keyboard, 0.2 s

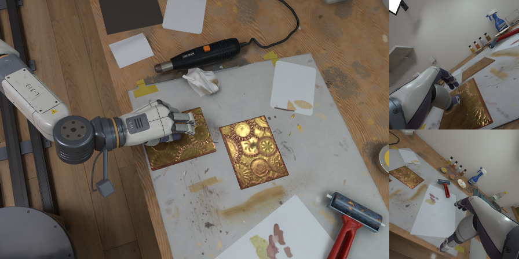R 77 476 -113, 0 100 0, 95 0 31, 96, tips 15 -12 123, 21 106 124, 4 106 125, -13 107 122, -28 104 102. L 11 668 240, 59 79 20, -74 62 -25, 20, tips 15 -32 124, 23 -66 125, 7 -67 125, -10 -40 66, -21 -39 59. Camera 694, 6 94 35, 100 -6 0

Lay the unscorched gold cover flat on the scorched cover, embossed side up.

L> a14 r3 s5 z12 thumb -1 2 0
